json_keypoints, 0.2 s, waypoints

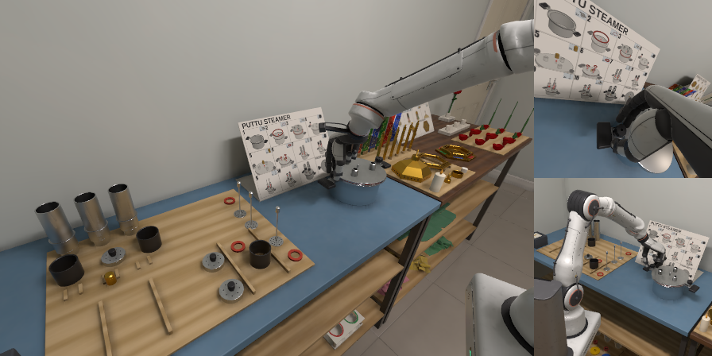R 611 -274 132, 0 1 -100, 54 -84 -1, 36, tips 21 38 177, 34 96 178, 9 95 178, -14 57 93, -30 56 84. Base. Camera 383 532 571, 46 -73 -50, -84 -54 2
{"arm": {"points": [610.9, -274.3, 251.6, 595.5, -250.0, 131.8, 625.8, -297.3, 131.5], "thumb": [21.3, 37.8, 177.0], "index": [34.1, 95.5, 178.4], "middle": [9.1, 94.9, 177.9], "ring": [-14.2, 56.6, 93.3], "little": [-30.1, 55.9, 84.2]}, "base": [0.0, 0.0, 0.000]}

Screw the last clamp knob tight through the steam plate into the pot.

{"arm": {"points": [608.7, -276.7, 251.9, 588.3, -255.2, 132.3, 628.2, -295.3, 131.6], "thumb": [21.2, 37.8, 176.5], "index": [34.0, 95.4, 178.4], "middle": [9.1, 95.1, 177.4], "ring": [-14.3, 56.9, 93.5], "little": [-29.9, 56.0, 83.8]}}
